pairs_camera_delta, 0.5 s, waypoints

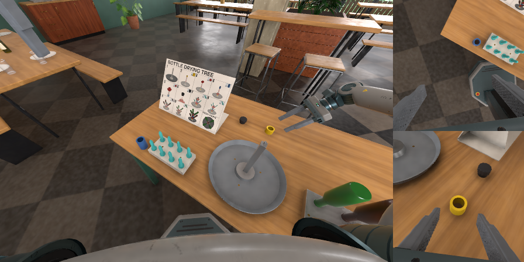R 464 -38 692, -67 45 59, 6 -76 64, 72. L -385 -161 260, 0 64 77, 100 -6 5, 128. Base. Camera 578, 0 -64 -77

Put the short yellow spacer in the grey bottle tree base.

R: position x=-52 y=+28 z=+36 | L: position x=+0 y=+0 z=+0 rotation rx=+0.1 ry=+0.0 rz=+0.0
